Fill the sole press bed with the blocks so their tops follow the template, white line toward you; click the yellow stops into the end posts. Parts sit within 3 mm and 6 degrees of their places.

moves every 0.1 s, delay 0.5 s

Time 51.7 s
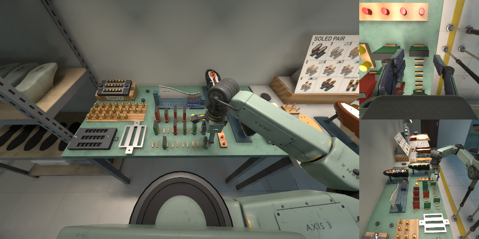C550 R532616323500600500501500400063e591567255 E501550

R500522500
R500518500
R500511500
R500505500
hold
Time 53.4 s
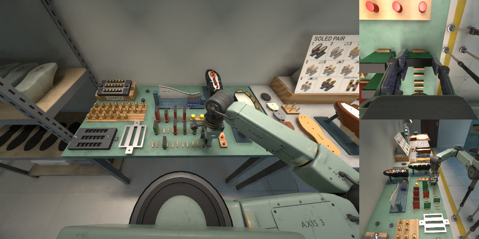C550 R532626323500600500501500400050e591573255 E501550

R486479543e487470542
R485485546
R485490546
R485492548
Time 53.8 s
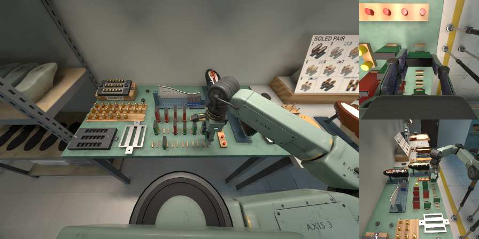C550 R532612324500600501501501400050e590565257 E501550

R485494548
R485496548
R485499548
R485501548
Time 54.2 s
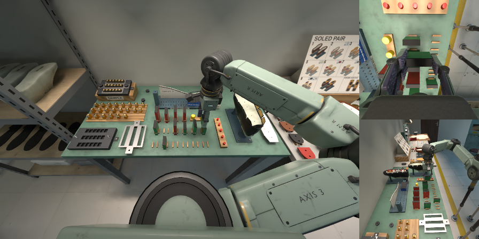C550 R526602341500600499501499400050e585553274 E501550

R485503547
R485507548
R486515546
R487522540
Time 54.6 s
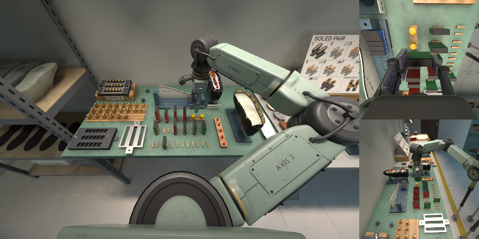C550 R519599362500600499501499400050e576550293 E501550

R493529526
R497533512
R500526503
R501516500
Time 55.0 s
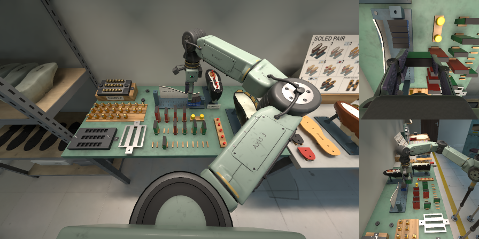C550 R512600383500600499501499400050e564551310 E501550

R501508499
hold
R500500500
hold
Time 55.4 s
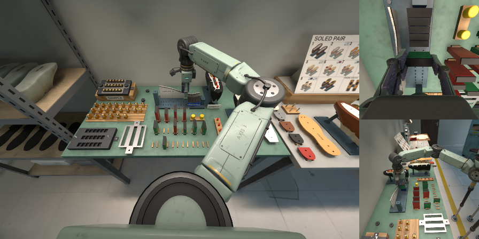C550 R508611394500600500501500400050e557557319 E501550

hold
hold
R502503500
R503506500
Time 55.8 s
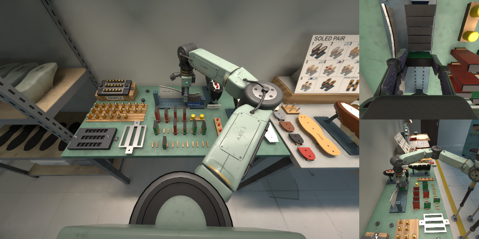C550 R508616395500600500501500400050e557560319 E501550

R503507500
R502507500
R502506499
R501506499
R500506500
R500506500
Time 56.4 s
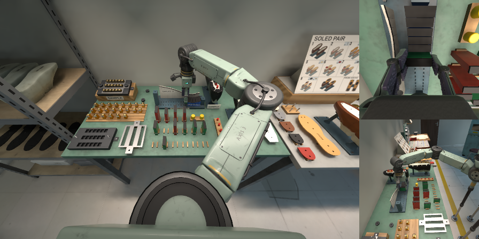C550 R509617395500600500501500400050e558560318 E501550

R500506500
R500505500
hold
hold
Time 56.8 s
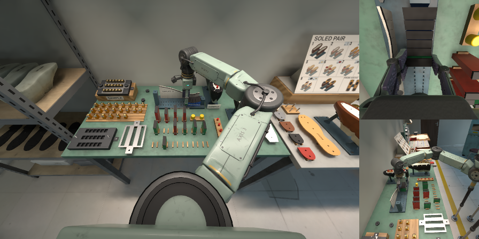C550 R510620394500600500501500400050e559562318 E501550

R500501500500500500513
hold
hold
hold
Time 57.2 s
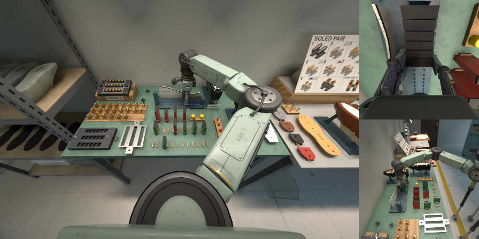C550 R510623394500600500501500400050e559563318 E501550

R500498500
R500488500
R500476500
R500462500
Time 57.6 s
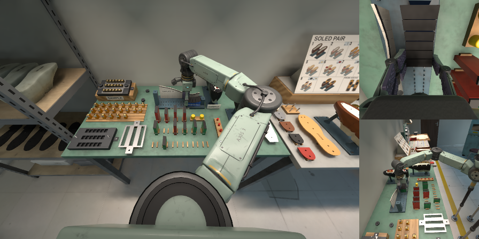C550 R510623394500600500501500400057e559563318 E501550

R498454497
R491463480
R485478461
R482489451
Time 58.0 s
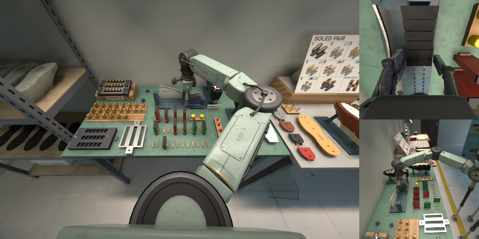C550 R510621394500600500501500400063e559562318 E501550

R481495450
R480499449
R480501449
R480503448
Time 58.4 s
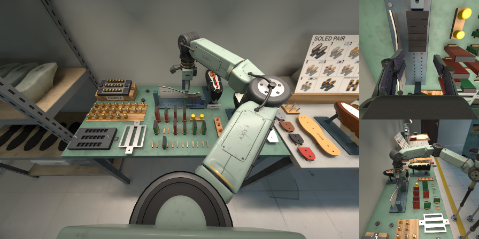C550 R508604391500600501501501400063e558554316 E501550

R480504448
R480506450
R480509450
R480512450
